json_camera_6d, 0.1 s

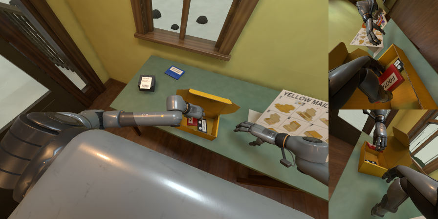R 437 146 597, -8 38 92, -61 -75 26, 82, tips 17 -2 124, 28 96 124, 6 96 124, -17 96 121. L 170 42 652, 12 22 97, -99 -7 14, 52, tips 17 -11 124, 26 -79 124, 6 -80 125, -15 -75 121. Base. Head 21 60. Camera 693, 0 -50 -87
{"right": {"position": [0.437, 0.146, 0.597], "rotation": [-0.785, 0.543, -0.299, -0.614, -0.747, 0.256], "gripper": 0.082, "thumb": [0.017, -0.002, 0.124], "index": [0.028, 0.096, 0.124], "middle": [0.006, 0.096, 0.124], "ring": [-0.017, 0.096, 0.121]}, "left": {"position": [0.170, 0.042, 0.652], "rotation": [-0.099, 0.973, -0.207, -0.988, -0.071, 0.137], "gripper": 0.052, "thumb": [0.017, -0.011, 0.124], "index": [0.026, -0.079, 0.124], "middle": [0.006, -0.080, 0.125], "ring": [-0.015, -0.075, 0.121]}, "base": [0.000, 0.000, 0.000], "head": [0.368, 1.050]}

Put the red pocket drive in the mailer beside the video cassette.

{"right": {"position": [0.437, 0.146, 0.598], "rotation": [-0.786, 0.542, -0.299, -0.613, -0.748, 0.256], "gripper": 0.082, "thumb": [0.017, -0.002, 0.124], "index": [0.028, 0.096, 0.124], "middle": [0.006, 0.096, 0.124], "ring": [-0.017, 0.096, 0.121]}, "left": {"position": [0.171, 0.050, 0.675], "rotation": [-0.106, 0.963, -0.248, -0.990, -0.079, 0.117], "gripper": 0.037, "thumb": [0.019, -0.034, 0.121], "index": [0.026, -0.064, 0.122], "middle": [0.006, -0.072, 0.123], "ring": [-0.015, -0.072, 0.120]}, "base": [0.000, 0.000, 0.000], "head": [0.368, 1.050]}
